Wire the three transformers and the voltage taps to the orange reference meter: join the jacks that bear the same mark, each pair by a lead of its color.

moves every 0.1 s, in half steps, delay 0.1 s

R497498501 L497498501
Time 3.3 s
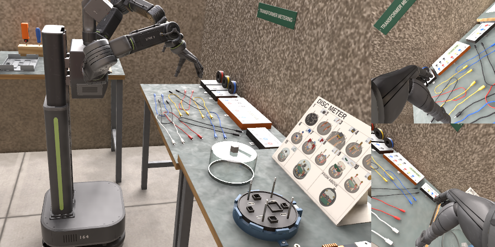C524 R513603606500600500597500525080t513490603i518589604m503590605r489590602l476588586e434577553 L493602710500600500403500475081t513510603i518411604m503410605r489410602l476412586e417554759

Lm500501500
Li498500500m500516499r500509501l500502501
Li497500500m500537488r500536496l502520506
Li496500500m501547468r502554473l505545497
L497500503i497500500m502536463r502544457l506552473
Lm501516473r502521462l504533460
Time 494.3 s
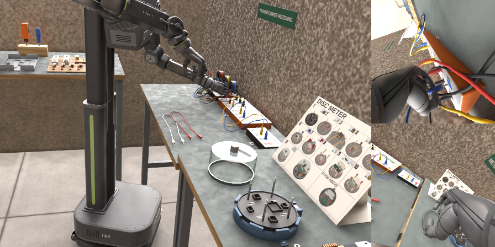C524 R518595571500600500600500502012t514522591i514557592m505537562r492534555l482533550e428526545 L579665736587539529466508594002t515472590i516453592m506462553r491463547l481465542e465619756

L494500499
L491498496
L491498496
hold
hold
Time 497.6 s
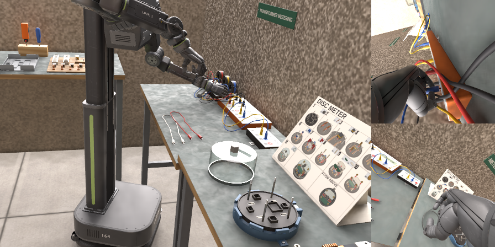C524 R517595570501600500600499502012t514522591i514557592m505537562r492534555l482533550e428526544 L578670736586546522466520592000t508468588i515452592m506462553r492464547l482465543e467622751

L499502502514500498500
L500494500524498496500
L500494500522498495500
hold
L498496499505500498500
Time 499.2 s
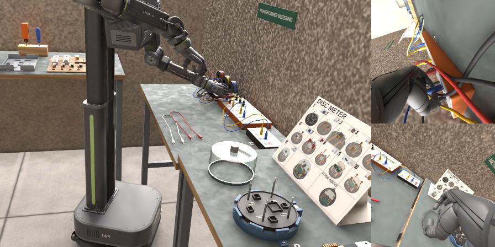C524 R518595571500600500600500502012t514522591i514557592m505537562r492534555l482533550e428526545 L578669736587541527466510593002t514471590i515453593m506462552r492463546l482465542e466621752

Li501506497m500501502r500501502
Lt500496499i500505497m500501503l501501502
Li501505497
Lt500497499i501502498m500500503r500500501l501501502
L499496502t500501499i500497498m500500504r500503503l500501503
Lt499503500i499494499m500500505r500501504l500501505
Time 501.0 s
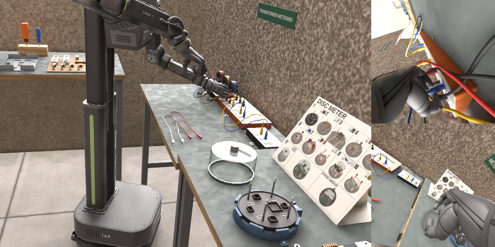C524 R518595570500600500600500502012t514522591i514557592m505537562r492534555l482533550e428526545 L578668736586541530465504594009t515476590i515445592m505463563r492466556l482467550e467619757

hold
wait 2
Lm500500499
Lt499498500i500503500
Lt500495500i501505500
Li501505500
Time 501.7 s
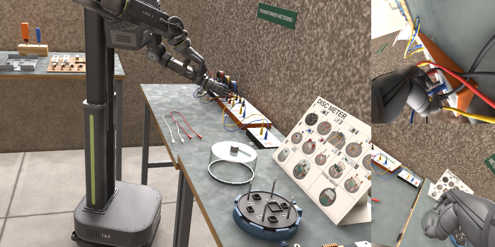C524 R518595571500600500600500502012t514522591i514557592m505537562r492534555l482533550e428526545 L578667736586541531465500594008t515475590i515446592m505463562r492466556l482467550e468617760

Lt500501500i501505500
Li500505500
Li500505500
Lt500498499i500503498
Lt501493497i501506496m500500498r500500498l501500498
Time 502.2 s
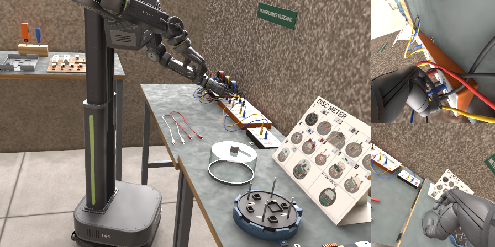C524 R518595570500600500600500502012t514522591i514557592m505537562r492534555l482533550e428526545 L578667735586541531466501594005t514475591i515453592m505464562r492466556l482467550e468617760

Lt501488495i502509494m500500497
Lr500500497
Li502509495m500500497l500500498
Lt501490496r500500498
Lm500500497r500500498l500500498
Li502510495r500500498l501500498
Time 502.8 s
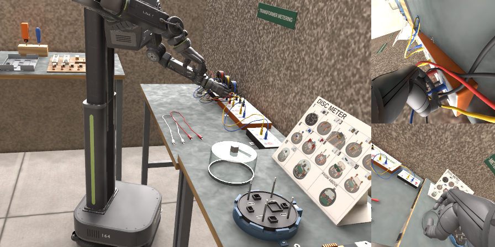C524 R518595571500600500600500502012t514522591i514557592m505537562r492534555l482533550e428526545 L578667736586541531465501594002t515473590i516454591m505463557r492466552l482467547e468617760

hold
Lt501489495m500500498r500500498l500500498
Lt502486493i503513492r500500498
L499500502t503477486i505520484m500499499r499499498l500499499
L498502504t505471479i507525476m500499499
L498504504492500503500m500499499l500499499
L498508504482500505500r500499499
L500518504475500506500t505472478i507526475m500500499l500499499
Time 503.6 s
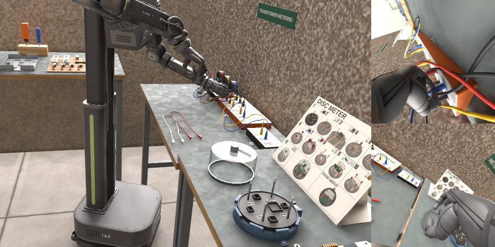C524 R518595570500600500600500502012t514522591i514557592m505537562r492534555l482533550e428526545 L578667736586541531465501594001t514471590i515454592m505462554r491465548l482466544e468617759

L498526504473500505500r500499499
L498530504480500504500
L500528504
L501526503
L501520503
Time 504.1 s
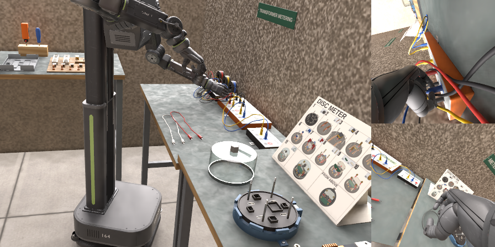C524 R517595570501600500600499502012t514522591i514557592m505537562r492534555l482533550e428526544 L578670736584548524465514593000t508469589i515452592m505462553r492464547l482465543e468619756

L500508500513500500500
L501494498525500498500t511475482r500499499
L501492498524500496500
hold
hold
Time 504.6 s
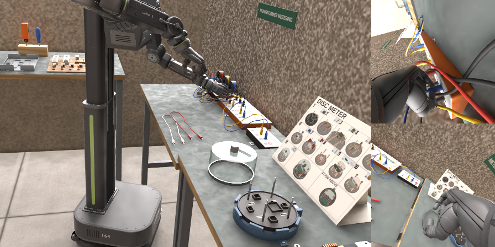C524 R518595571500600500600500502012t514522591i514557592m505537562r492534555l482533550e428526544 L578669736585545528466506594000t510469589i516452591m505463553r492464547l482465543e468618758

hold
hold
Lt508475481i506527477
L500496500t507479486i505524482m500499499
L500494500t506482490i504521487l500499499
L500492500t505487493i503517490m500499498r500499499
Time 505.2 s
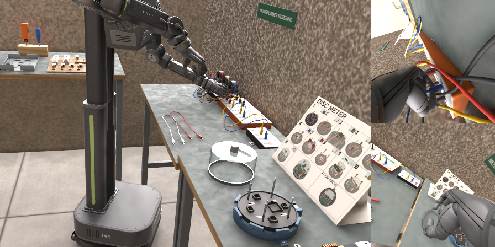C524 R518595571500600500600500502012t514522591i514557592m505537562r492534555l482533550e428526545 L578669736585543529466505594000t511469589i516452592m505462553r492464547l482465543e467618758

L499492502t504491496i502512494m500500499
L499490502t504492497i502510495
Lt503493498i501508496m500500501l500501500
Lt502494498r500501501l500501501
Li501507497m500501502
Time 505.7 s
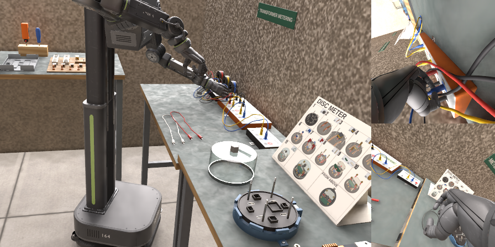C524 R518595571500600500600500502012t514522591i514557592m505537562r492534555l482533550e428526545 L578668736585543529466504594002t514472591i515454593m505462551r492463546l481464542e467617759

Lt501494498i501506497m500501502r500501502l501501502
Lt501495498m500501502
Li501505497
L487494499t500497498i500502498m500500502r500500501l500500501
L475486493t500501499i500495499m500501506r500502505l500501503
L457466487t499504500i499491499m500500504r500501503l500501505
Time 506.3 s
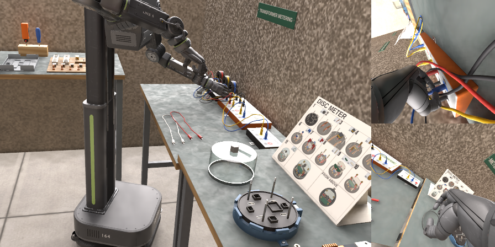C524 R518595571500600500600500502012t514522591i514557592m505537562r492534555l482533550e428526545 L577667736585543529466504594003t515473591i515453593m505463555r492464549l482466544e467617759

L447444482499498502500t499505500i499491499m500500503r500501505
L442434478496490509500m500500502r500501504l500501503
L442440473492480518500m500500504r500501503l500500501
L445462475488472525500l501500501
L453482478487468529500
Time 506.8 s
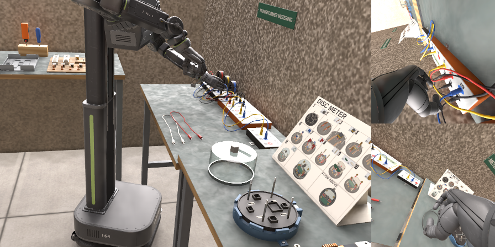C524 R518595571500600500600500502012t514522591i514557592m505537562r492534555l482533550e428526545 L566656731580549534458505591012t514478591i514443591m505463561r492466555l482467549e465605775

L456496480484466530500
L461498480483466527500
L463500481481466527500
L463502481479466526500
L464502482478464525500
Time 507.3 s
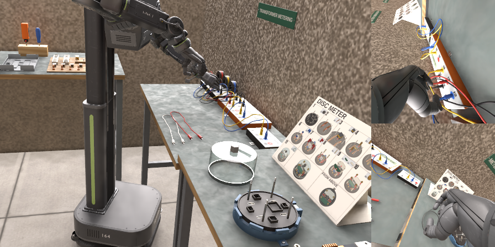C524 R518595571500600500600500502012t514522591i514557592m505537562r492534555l482533550e428526545 L557656727558569544436504577012t514478591i514443591m505463562r492466555l483467550e469601778

L464504482478464523500
L464502482477466522500e497518483
L464504483476466520500
L465504486474466519500
L465504484472466518500
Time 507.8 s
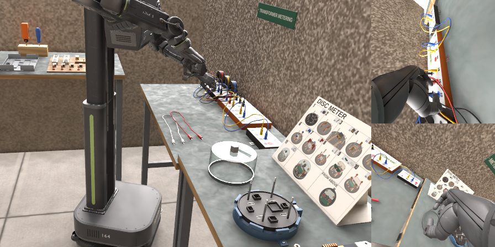C524 R518595570500600500600500502012t514522591i514557592m505537562r492534555l482533550e428526545 L548657723533584543418503557012t514478591i514443591m505463562r492466555l483467550e467605774

L464504483473466516500
L464504483472464514500
L463504485472464514500
L462504487471464511500
L462506487469466510500
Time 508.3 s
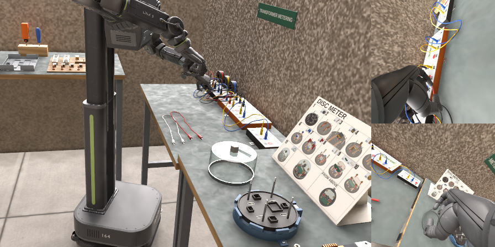C524 R518595570500600500600500502012t514522591i514557592m505537562r492534555l482533550e428526544 L540658719513595529406503533012t514478591i514443591m505463562r492466555l483467550e463610770

L462506487468466507500
L462506487469466506500
L462506487469464506500
L462508487468464503500
L460508486469464501500
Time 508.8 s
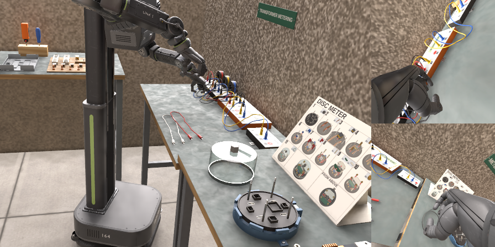C524 R518595570500600500600500502012t514522591i514557592m505537562r492534555l482533550e428526544 L532660715502600508400502507012t514478591i514443591m505463562r492466555l483467550e453613766

L459508488468466498500e439504479
L459506488469466497500e436500477
L459508488469466497500
L457508487469466495500
L457508487470464493500
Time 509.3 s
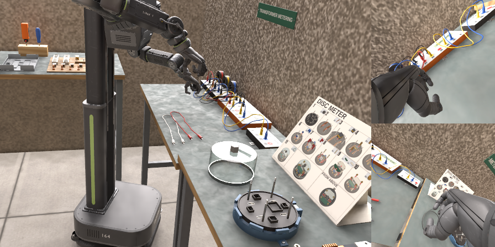C524 R518595570500600500600500502012t514522591i514557592m505537562r492534555l482533550e428526544 L524662712504599485402501480012t514478591i514443591m505463562r492466555l483467550e440614761

L457508487469464490500
L458508485470464489500
L458510485471466487500
L457510487471466487500
L459510488474468486500e428476441
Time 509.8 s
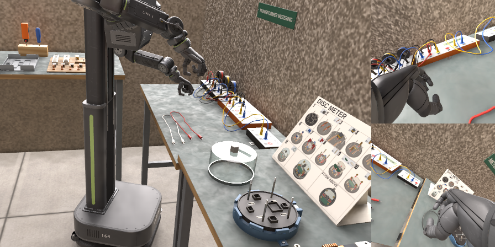C524 R518595570500600500600500502012t514522591i514557592m505537562r492534555l482533550e428526544 L515663708518592466411501455012t514478591i514443591m505463562r492466555l483467550e422612750

L466512489477472487500e446478455
L474512490483478490500e465484471
L483510494490486493500e481492485
Le492496494
hold
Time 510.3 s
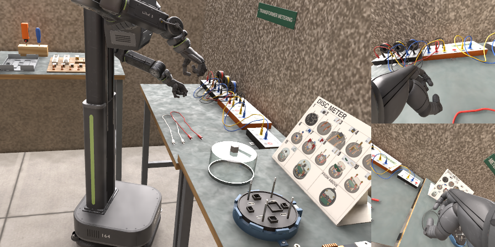C524 R518595570500600500600500502012t514522591i514557592m505537562r492534555l482533550e428526544 L509665705532585458420500440012t514478591i514443591m505463562r492466555l483467550e411608741

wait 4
L501500503
hold
hold
L501500503
hold
hold
B502497499
B506490494
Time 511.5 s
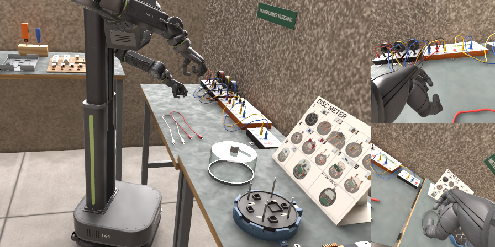C524 R518595570500600500600500502012t514522591i514557592m505537562r492534555l482533550e428526544 L510665705532585458420500440012t514478591i514443591m505463562r492466555l483467550e411608741

B512478488
B518466482
B524456477
B528450473
B530445470
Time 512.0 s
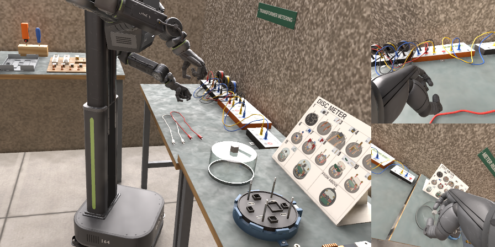C524 R517594553501600500600499497012t514522591i514557592m505537562r492534555l482533550e427526531 L516665688530585456417500444012t514478591i514443591m505463562r492466555l483467550e419608727

B531443469
B530443469
B528447471
B525452474
B522461479
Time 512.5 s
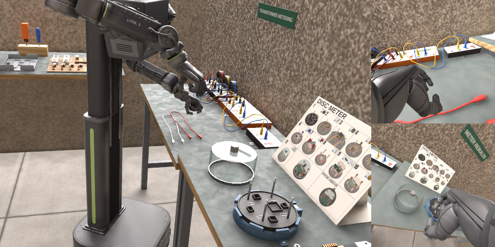C524 R515595512500600500599500486012t514522591i514557592m505537562r492534555l482533550e422526501 L528666646525585454412500453012t514478591i514443591m505463562r492466555l483467550e436608697

B516471484
B510483491
hold
hold
hold
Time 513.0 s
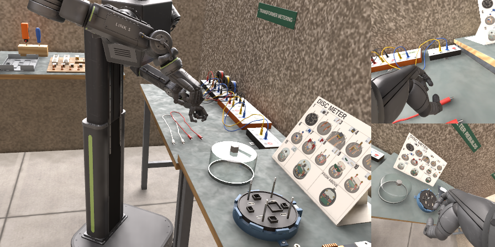C524 R512595493500600500598500481012t514522591i514557592m505537562r492534555l482533550e419526487 L532665627523585452409500458012t514478591i514443591m505463562r492466555l483467550e443608683

hold
hold
hold
hold
hold
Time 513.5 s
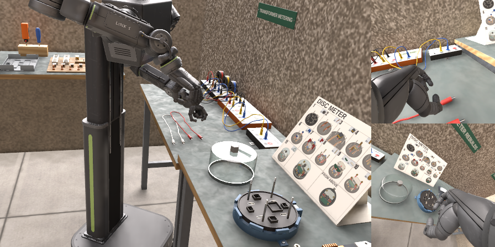C524 R512595494500600500598500481012t514522591i514557592m505537562r492534555l482533550e419526488 L532665628523585452409501458012t514478591i514443591m505463562r492466555l483467550e442608683

hold
L498516505e509502509
L498534505e517506512
L498546504e516508507
L500546504e512510497
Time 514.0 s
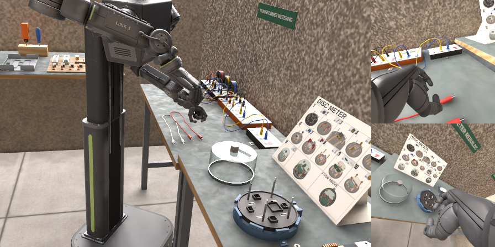C524 R511595494500600500598500481012t514522591i514557592m505537562r492534555l482533550e419526487 L531668628523585452409501458012t514478591i514443591m505463562r492466555l483467550e443609684

L499532502499500502500e505508494
hold
L499504502
hold
hold
L504508495500492500500e502508486
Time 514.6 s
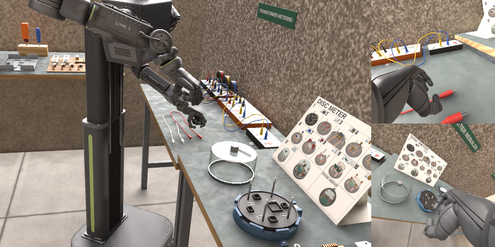C524 R512595494500600500598500481012t514522591i514557592m505537562r492534555l482533550e419526487 L531674628522585452409500458012t514478591i514443591m505463562r492466555l483467550e445610683

L508516486500484500500e503516469
L513528477500474500500e507528446
L515536472500470500500e509532436
L513542475500474500500e517530448
L510540483500482500500e525524470
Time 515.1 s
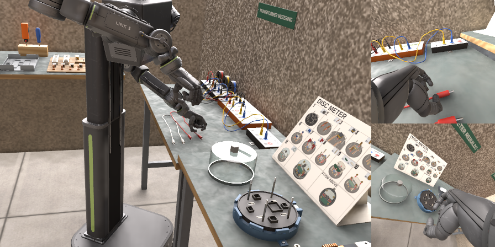C524 R512595494500600500598500481012t514522591i514557592m505537562r492534555l482533550e419526487 L533678625528585455415500447012t514478591i514443591m505463562r492466555l483467550e446614676

L504528491500490500500e520514489
hold
L499504502
hold
hold
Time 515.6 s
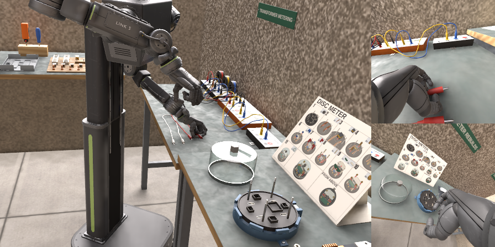C524 R512595494500600500598500481012t514522591i514557592m505537562r492534555l482533550e419526487 L535683623532585458420500440012t514477590i514443591m505463562r492466555l483467550e449617672

hold
hold
Lt500498500i500502500
Lt500495500i500505500
hold
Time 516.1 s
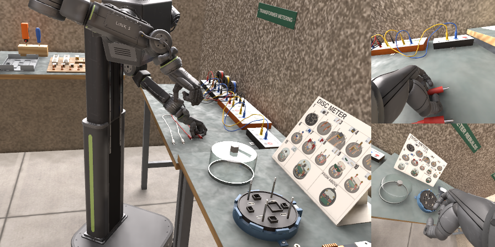C524 R511595494500600500598500481012t514522591i514557592m505537562r492534555l482533550e419526487 L535683623532585458420500440011t514477590i514444591m505463562r492466555l483467550e449617672

Li501505500
L501502503t500503500i501505500
hold
Li500505500
Li500505500
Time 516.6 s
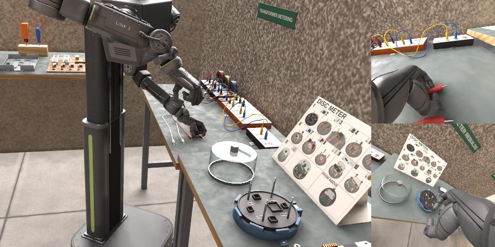C524 R512595494500600500598500481012t514522591i514557592m505537562r492534555l482533550e419526487 L535683623532585458420500440006t515476590i516451592m505463562r492466555l483467550e449617672

hold
Li500501500
Lt500496499i501503498
Lt500493498i501506497m500500497r500500498l500500498
L499500502t500490497i501508496
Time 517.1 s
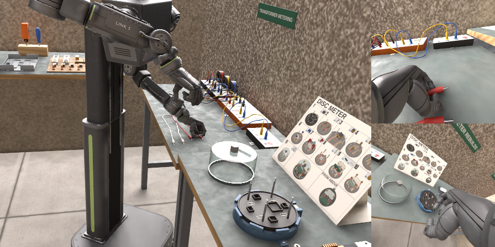C524 R512595494500600500598500481012t514522591i514557592m505537562r492534555l482533550e419526487 L535683623532585458420500440004t515476590i516455591m505463562r492466555l483467550e449617672

L501492503t500494498i501506497r500500497
L501482503m500500497l500500498e505498518
L501468503t500496499i501504498r500500498e514496533
L499458502m500500497r500500498l500500498e519496544
L499454502m500500497r500500498l500500498e521494545
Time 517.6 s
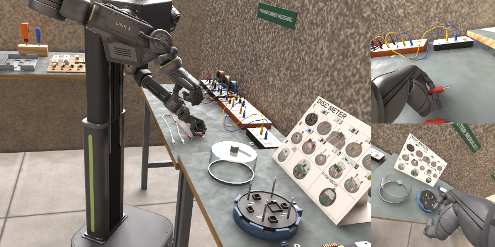C524 R512595494500600500598500481012t514522591i514557592m505537562r492534555l482533550e419526487 L535680623532585458420500440003t515474591i516454592m505463557r492467552l482467547e450617675

L499456502r500499498l500499498e516494533
L499470502
L499484502
hold
Lr499499499
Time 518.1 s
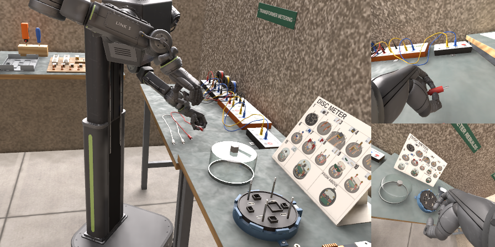C524 R512595494500600500598500481012t514522591i514557592m505537562r492534555l482533550e419526487 L534673623532585458420500440003t515474591i516454592m505463555r492466549l482466544e453616681

hold
L503500503t501495497i501506497
L508494510504506502500t501492497i501508496
L515488520508514506500t501492496m500499499r500499499l500499499
L523480530516524509500i502509495
L531476538521530512500t501492496m500499498r500499499
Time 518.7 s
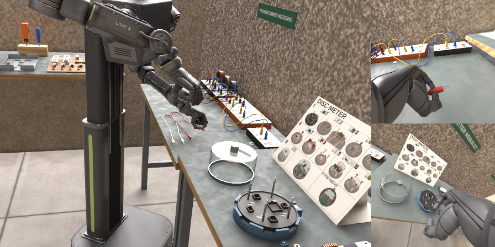C524 R511595494500600500598500481012t514522591i514557592m505537562r492534555l482533550e419526487 L536672624530586459418500442003t515474590i516455592m505463554r491465549l482466544e454615683

L536474543525534512500
L537476545528536511500
L537476545529538509500e584474571
L537478545529538509500e584468567
L537480545528536506500e582464561
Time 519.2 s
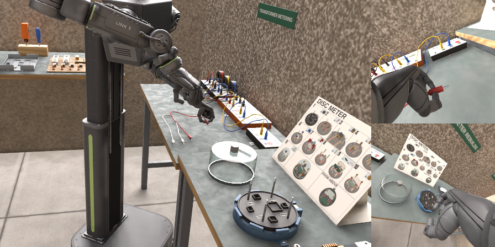C524 R512595494500600500598500481012t514522591i514557592m505537562r492534555l482533550e419526487 L542667633514594470407502464003t515474590i516455592m505462553r491464548l482465543e469612697

L535482544529536504500
L535482544530536503500
L535482544530536503500
L535484544530536501500
L533484544529536498500
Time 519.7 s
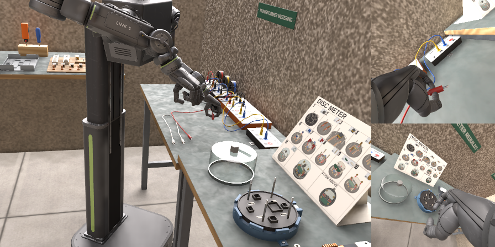C524 R512595494500600500598500481012t514522591i514557592m505537562r492534555l482533550e419526487 L550664643505599489400504491003t515474590i516455592m505462553r491464548l482465543e485604709

L532484545528536495500
L532484545529534494500
L532486545529534494500
L530486545528534491500
L530486545528536491500
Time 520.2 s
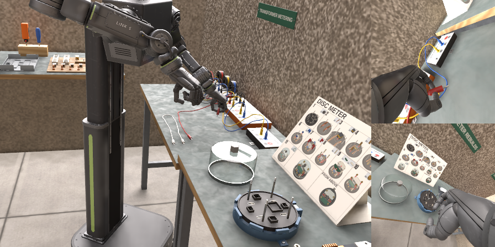C524 R512595494500600500598500481012t514522591i514557592m505537562r492534555l482533550e419526487 L557661653507599510402505519003t515474590i516455592m505462553r491464548l482465543e496593716

L530488545527536488500
L530488545528536486500
L529488546527536484500
L529488546525536483500e527442517
L529488546524534482500
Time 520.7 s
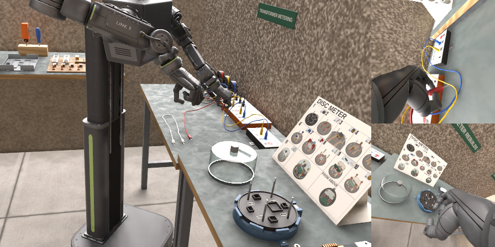C524 R512595494500600500598500481012t514522591i514557592m505537562r492534555l482533550e419526487 L565658663521594526411507546003t515474590i516455592m505462553r491464548l482465543e503582721

L529488546522534481500
L529490548523534479500
L529488548522536477500
L528490550520536476500
L528488550518534475500
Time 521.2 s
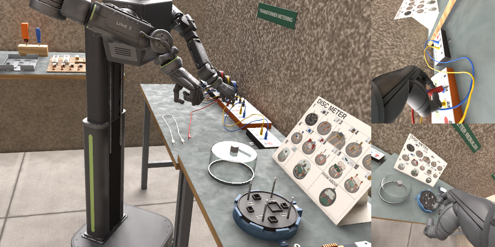C524 R512595494500600500598500481012t514522591i514557592m505537562r492534555l482533550e419526487 L572655673542584534428509568003t515474590i516455592m505462553r491464548l482465543e507571724

L529488548518534475500
L529488548516534474500e513472501
L530490551515536472500t500492497r500500499l500500499e508480501
L530490551513536471500
L530490551511536470500
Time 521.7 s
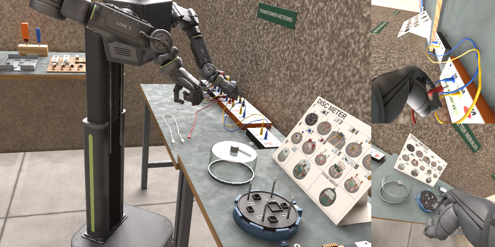C524 R512595494500600500598500481012t514522591i514557592m505537562r492534555l482533550e419526487 L580652684565570529450511586003t515474590i516455592m505462553r491464548l482465543e509564724

L530490551510534469500
L527496552509534471500
L523522546507530475500
L517548536505524480500
L510566518501514487500
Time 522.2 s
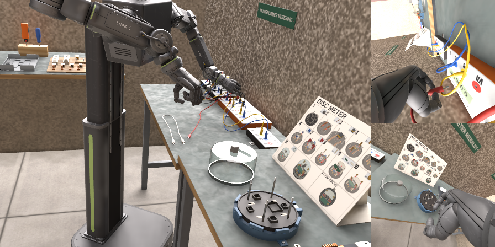C524 R512595494500600500598500481012t514522591i514557592m505537562r492534555l482533550e419526487 L587651695584552515476513596003t515474591i516455592m505462553r491464547l481465543e507568725

L503564503500508496500i502510494
L499546497t500489496i502512493
L499524497t501487494i502513492
L498508499t501488494i502512493
Lt502490496i501509495
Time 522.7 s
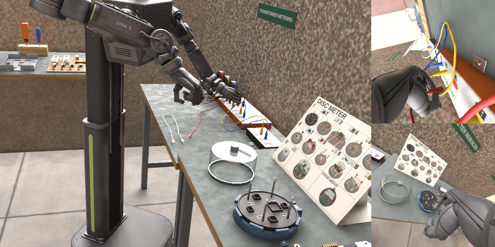C524 R512595495500600500598500481012t514522591i514557592m505537562r492534555l482533550e419526487 L589663697588547509483513598003t514474591i517456592m505462553r491464547l481465543e505583720

hold
hold
Lt501490496
hold
L496498498
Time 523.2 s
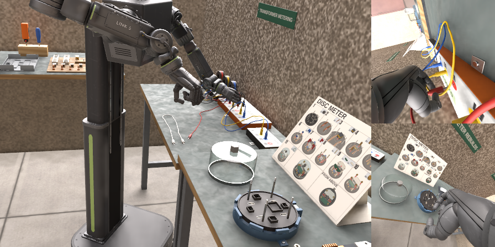C524 R512595495500600500598500481012t514522591i514557592m505537562r492534555l482533550e419526487 L589663697587548509483513598003t514474591i516455592m505462552r491464547l481465543e505583720

hold
hold
hold
L496504498
L495510496
